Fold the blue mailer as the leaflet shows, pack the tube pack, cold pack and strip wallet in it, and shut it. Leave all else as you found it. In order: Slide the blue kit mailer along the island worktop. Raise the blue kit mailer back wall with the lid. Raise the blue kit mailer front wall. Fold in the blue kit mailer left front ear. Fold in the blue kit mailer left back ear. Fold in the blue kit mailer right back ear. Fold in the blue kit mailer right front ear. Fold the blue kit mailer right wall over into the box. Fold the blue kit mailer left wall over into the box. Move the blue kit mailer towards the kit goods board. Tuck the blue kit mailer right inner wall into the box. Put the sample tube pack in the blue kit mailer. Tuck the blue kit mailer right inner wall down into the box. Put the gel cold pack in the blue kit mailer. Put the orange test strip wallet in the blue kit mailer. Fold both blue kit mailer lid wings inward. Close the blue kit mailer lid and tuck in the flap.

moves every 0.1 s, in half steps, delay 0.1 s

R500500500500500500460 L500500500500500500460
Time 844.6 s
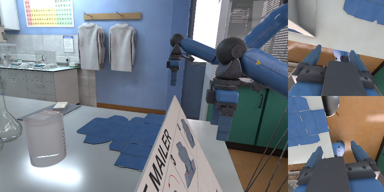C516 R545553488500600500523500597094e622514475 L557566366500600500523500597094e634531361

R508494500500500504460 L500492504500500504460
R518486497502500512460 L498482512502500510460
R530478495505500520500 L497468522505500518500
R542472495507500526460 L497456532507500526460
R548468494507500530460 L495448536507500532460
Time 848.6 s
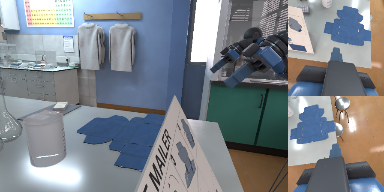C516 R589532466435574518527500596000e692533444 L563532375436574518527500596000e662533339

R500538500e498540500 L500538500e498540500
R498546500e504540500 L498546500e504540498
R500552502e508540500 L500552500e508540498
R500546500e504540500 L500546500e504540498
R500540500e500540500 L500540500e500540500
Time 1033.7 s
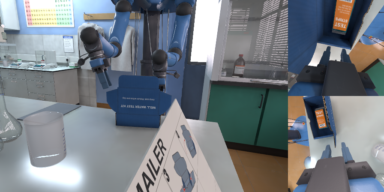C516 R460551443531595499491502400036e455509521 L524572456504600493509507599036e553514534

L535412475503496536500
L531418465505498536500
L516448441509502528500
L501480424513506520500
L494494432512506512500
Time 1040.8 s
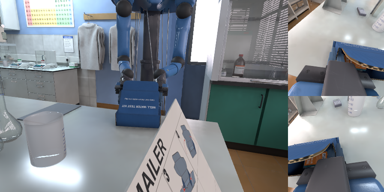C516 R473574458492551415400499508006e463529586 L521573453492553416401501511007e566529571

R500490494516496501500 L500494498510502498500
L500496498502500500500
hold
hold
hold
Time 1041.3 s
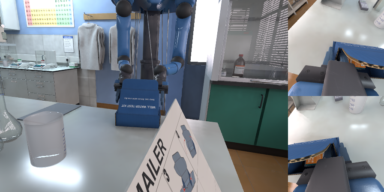C516 R472572457494559419400498506026e464530583 L521572453491559420401502512027e565529569

L500500502
R500492510 L500492510
R501484524 L503482522
R501474540 L503472538
R504462550 L506464552
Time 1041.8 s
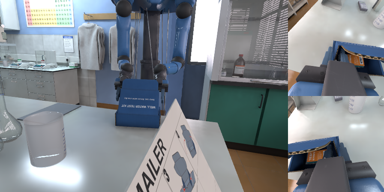C516 R473569462494559419400498506026e463529588 L522569457492559420401502512027e568529573

R504466548 L504466548
R501474534 L503474534
R501486516 L501486516
L500498504
R500502498
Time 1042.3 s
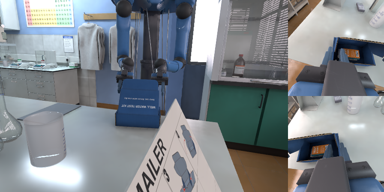C516 R473563470494559419400498506026e461528595 L522563465492559419401502512027e571530579

hold
R500498502500500500540 L502500500500500500540
R504494506504494504540 L512502502504500504540
R508488508508488510540 L526508501512500510540
R512478512515478520540 L552518500523498517540
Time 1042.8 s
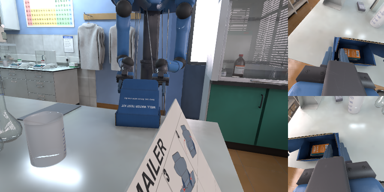C516 R474563470495561421400495503035e461528595 L524564465490561421401500512027e571530580

R517472517521466527540 L574526499533498525540
R521468519525462531538 L572536490541500525540
R521466521527462531500 L551540474547504522500
R521466519527460531500 L516546451551508514500
R519466519527460533500 L486550436552510506500
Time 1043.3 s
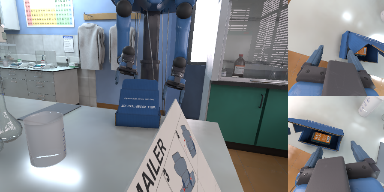C516 R480553476501577437411471464094e462529588 L539574459474584452404475509080e569528566

R519464517527460533500 L474540441544510502500
R522460513527460531500 L480526457530508499500
R528446495523468525500 L491514480516504499500
R533432473519478517500 L498504496506502500500
R540434455514488510500 L500498500502500500500
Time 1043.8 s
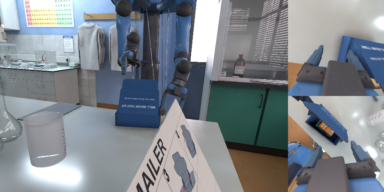C516 R485542477498589454435463433094e466530574 L535582449472593476404473508080e566521543

R544444440510496504500 L500498500
R552472436508500500500
R560502440510502500500
R553516456508500500500
R535512473506500500500
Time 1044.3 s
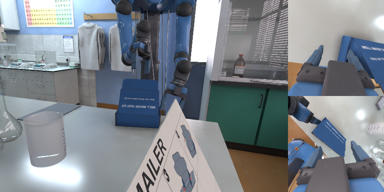C516 R499534461497593463438469428094e476523547 L535581449472593476404473508080e565521542

R520506489
hold
hold
hold
hold
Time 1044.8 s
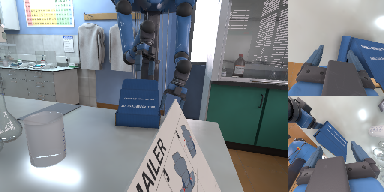C516 R503536459497594465438471427094e479521543 L535581450472593476404473508080e565521542

hold
R500510496500500498500 L498504500
R500520494502502498500 L494510500500502500500
R500520494 L492516500
R500514494 L496518500
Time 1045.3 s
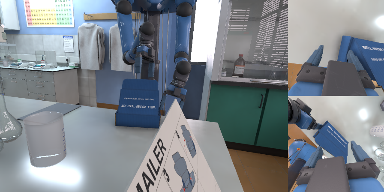C516 R503538458497594466438472427094e478521543 L534583449471593477404473508080e565520542

R500508496 L498520498
L500522500
L502528502
L502532502
hold
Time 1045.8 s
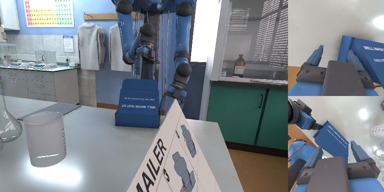C516 R503539458497594465438471427094e478521543 L534585449469592476405470509081e565520541

hold
L502530502
hold
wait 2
R500504492
R500506488
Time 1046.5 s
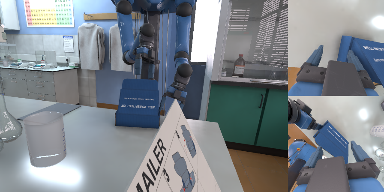C516 R503540458497594466438471427094e478521543 L533585449467591476406468509082e566520540

hold
hold
hold
R500512496
R500522500498500500500
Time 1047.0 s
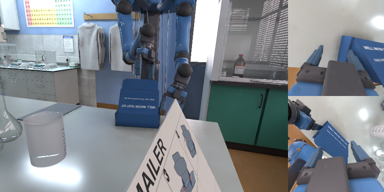C516 R503540457497594466438472427094e478521543 L533585449467591476406468509082e566520540

R500526510494500500500
R501530518490500500500
R501534518488500500500
R501538516488500502500
R500540512490500502500
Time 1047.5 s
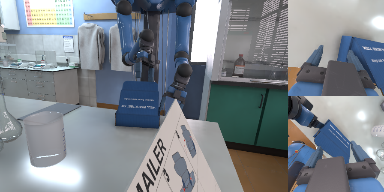C516 R503546463498591459438467429094e475526554 L533585449467591476406469509081e566520540

R498542508490502502500
R498544504488502502500
R498544502486502502500
R498546496486502502500
R500546492486502502500
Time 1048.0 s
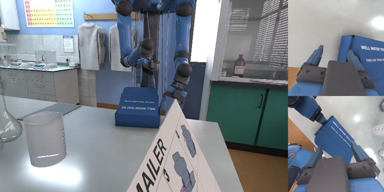C516 R503554468498588452438461432094e472528563 L533585449468591475405469509081e565520540

R502546488484502503500
R501544484484502503500
R501542480486504500500
R501540478488504500500
R501536476500502500500
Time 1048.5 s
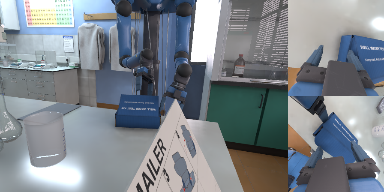C516 R503565468496582444439453436094e469529570 L533585448468591475405469508081e565520540

R499532474510502500500
R499526474516502497500
R499520478518502497500
R499510484512500500500
hold
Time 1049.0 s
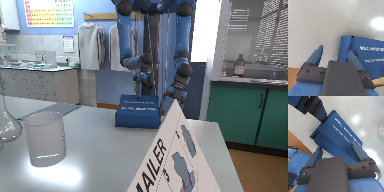C516 R503572463497588453438461432094e472528562 L533585448467591475405469508081e566520540

hold
hold
R500504488502500500500
R497506482506498500500
R497508476510498500500
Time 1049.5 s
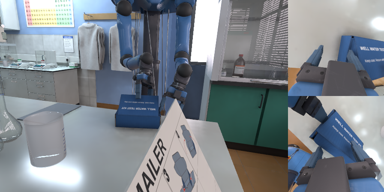C516 R503572462498589455439463430094e472528560 L533585448468591475405469508081e565520540

R497510476516498499500
R495512480518498499500
R495512484518500501500
R496508490512502502500
hold
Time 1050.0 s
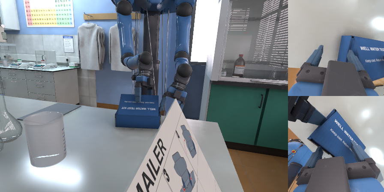C516 R503574459499595467440473424094e475525552 L533585448467591475405468508081e565520540

R498504494
hold
R498504494500500500500
R498508494508500500500
R498514494516500501500
R498522498522500499500
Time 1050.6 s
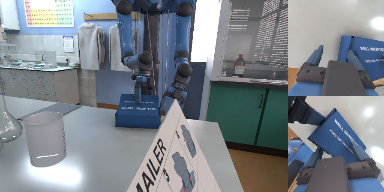C516 R503574459499596473440478423094e476524548 L533585448468591475405469508081e565520540

R498524502524502499500
R498524508522502499500
R498526510518502497500
R498528510516502495500
R498528510516502495500
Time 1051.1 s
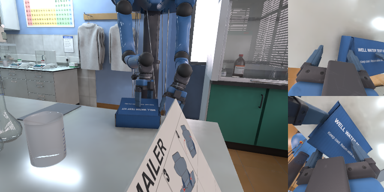C516 R503578460498599487441489420094e477521543 L533585448468591475405469508081e565520540

R498530510516502495500
R498530512516502495500
R498526512514504496500
R500522510514504496500
R500516506510504496500
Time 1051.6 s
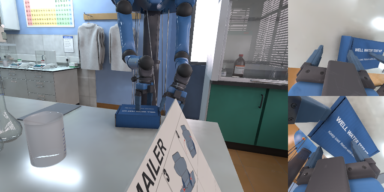C516 R503582463499600496441496419094e478520539 L533585448467591475405468508081e565520540

hold
hold
R498500504 L502518508
R498488504 L502504508
R496470502500502500500 L502488510
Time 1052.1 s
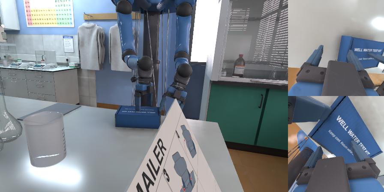C516 R503582463500600499440500420094e477520539 L534585448468592476405469508081e565520541

R492460504496506498500 L502470510500500492513
R476458515490514496500 L509452520496500492500
R459460523486520496500 L515446537494498492500
R451464528482524497500 L520440551492496490500
R451464528480526497500 L522436557490496488500
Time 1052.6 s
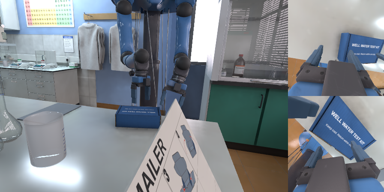C516 R498573466502600493433496426094e474523547 L536576453474593474404475508090e566523547

R451466526480526497500 L524436557490496488500
R451466526482526497500 L522440553490496490500
R451466526482526497500 L517456541494496492500
R451466526482526497500 L511472528496498494500
R461474519484520499500 L504486514
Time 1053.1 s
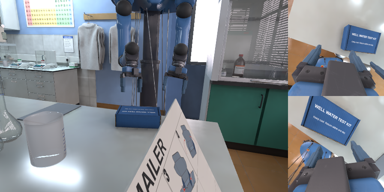C516 R483562474501596472415486449094e467529567 L542559468484592464401485506094e568528564

R472482513490514500500
R486492506496508500500
hold
hold
L502500500
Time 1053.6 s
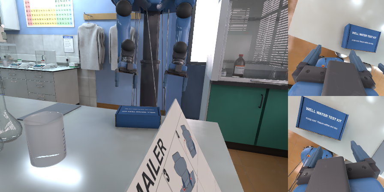C516 R478558477498594466411483458094e466529571 L542558469485592463401486506094e569528565

hold
hold
R500498502
R500498506
hold
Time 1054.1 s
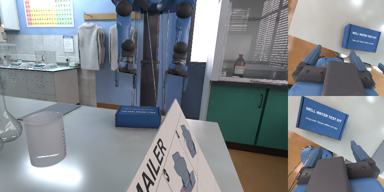C516 R478558477498594466411483458094e466529571 L543558469485592463401486506094e569528565

R500500504
hold
hold
hold
hold
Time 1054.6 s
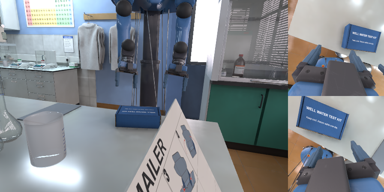C516 R478558478498594466411483458094e466529572 L543558469485592463401486506094e569528565

hold
hold
hold
hold
hold
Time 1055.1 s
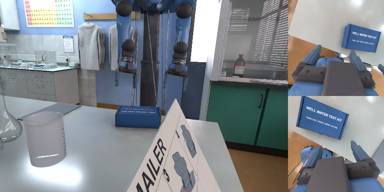C516 R478558478498594466411483458094e466529572 L543558469485592463401486506094e569528565

done
